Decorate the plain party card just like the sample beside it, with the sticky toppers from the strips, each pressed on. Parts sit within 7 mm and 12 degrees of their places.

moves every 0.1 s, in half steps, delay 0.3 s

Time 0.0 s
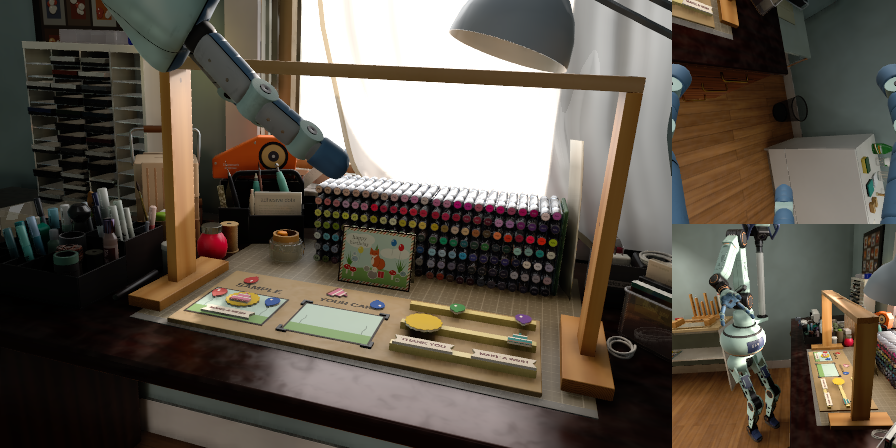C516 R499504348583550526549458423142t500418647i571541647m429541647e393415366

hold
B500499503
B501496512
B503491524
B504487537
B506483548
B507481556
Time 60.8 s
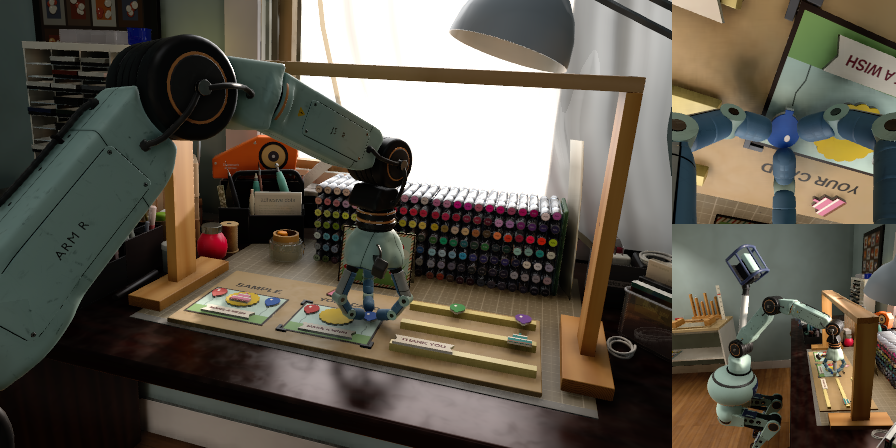C516 R518597457500600501412500548022t500481632i517510632m484510632e460508398

R500504503
R499508504499502502500
R500508503
R502506501
R502504501
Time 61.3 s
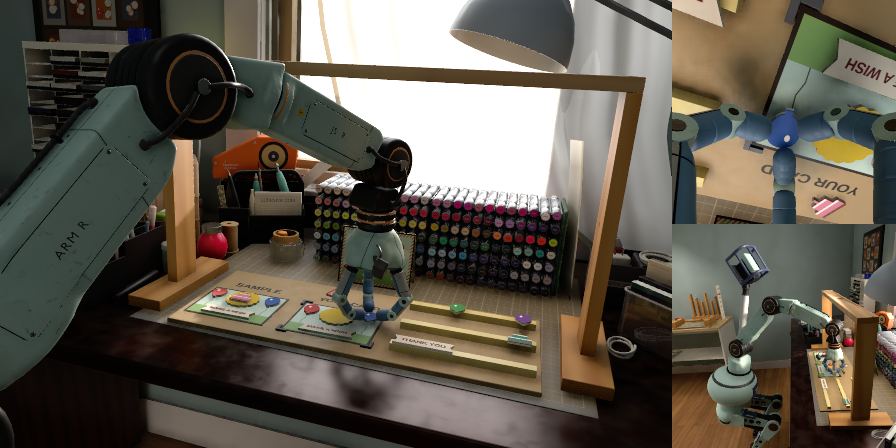C516 R518597457500600500412500548022t500481632i517510632m484510632e460508397

hold
hold
hold
hold
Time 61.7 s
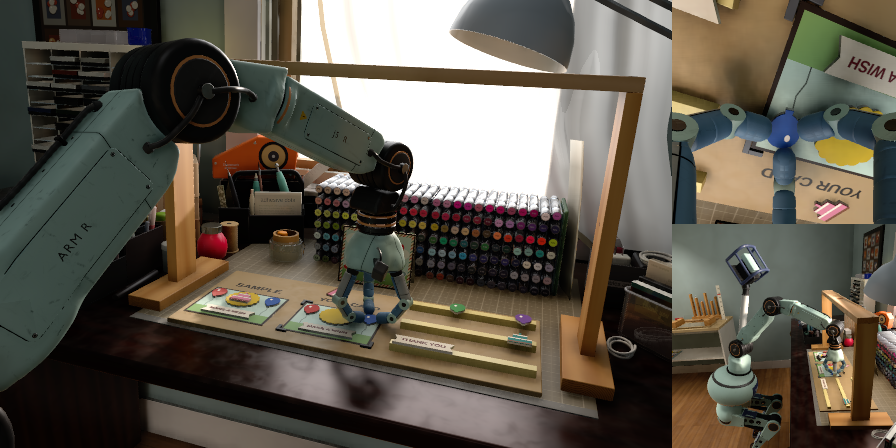C516 R518598457500600500412500548022t500481632i517510632m484510632e460509398

R500502500m504498498
Rt500501499i498499499m502499499
Rt500499500i501500500m499500500
R500500500t500497500i503502500m497501500
R497494500500502500500t500495500i505503500m495503500
R494488501501504498500t500495500
R483484500501514498500m497502501
R469482502500524500500i501501501
R456488502499534502500
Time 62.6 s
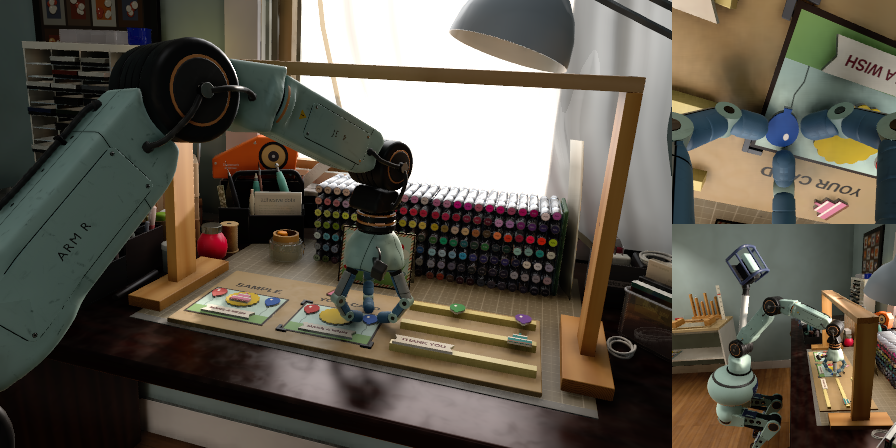C516 R518597457500600500413500549030t500478632i520512632m481511632e460509398

R448498504500540500500
R456502502500534500500t500499501
R472502501500522500500
R487504500499512502500
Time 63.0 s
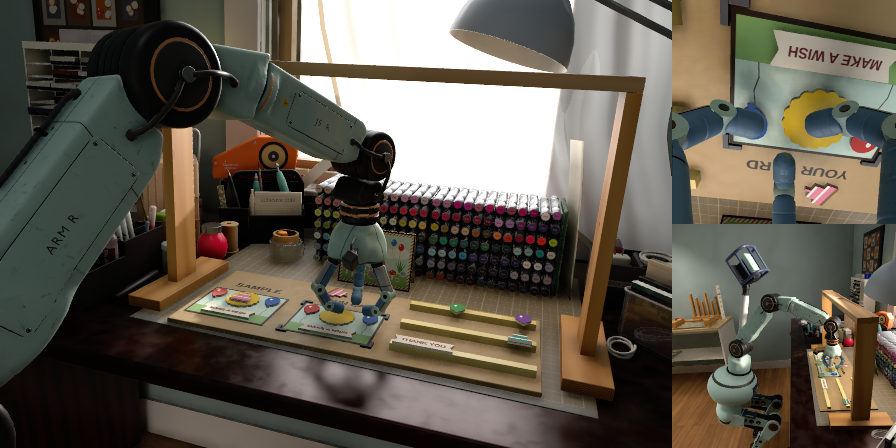C516 R510595457500600500425500566034t500475632i522513633m479513633e456505396

hold
hold
hold
R500506500
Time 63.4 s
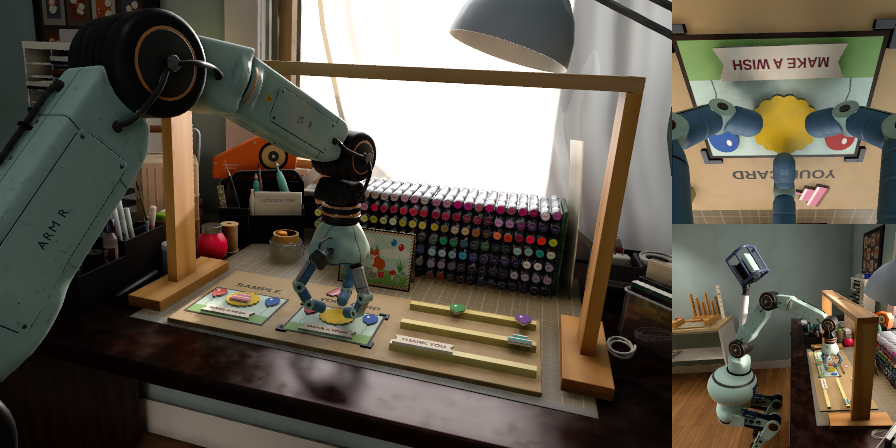C516 R505595457500600500436500577035t500474633i522513633m479513633e452502395

R500514503
R500518503
R500516500
R498514499
R500516500500500500500m499500500
